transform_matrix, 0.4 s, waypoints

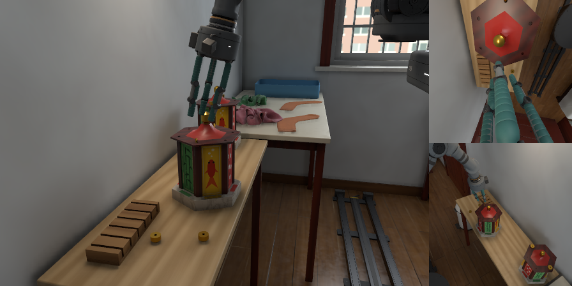R 646 131 1028, 23 9 -97, -67 -70 -23, 43. Base. Camera 393 907 1214, 26 -91 -31, -96 -27 -1
matrix: 0.701 -0.674 0.232 0.646 -0.706 -0.703 0.091 0.131 0.101 -0.228 -0.968 1.028; gripper: 0.043
base: 0.000 0.000 0.000

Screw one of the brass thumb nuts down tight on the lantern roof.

matrix: 0.929 -0.352 0.115 0.621 -0.358 -0.933 0.041 0.216 0.093 -0.079 -0.992 0.996; gripper: 0.040
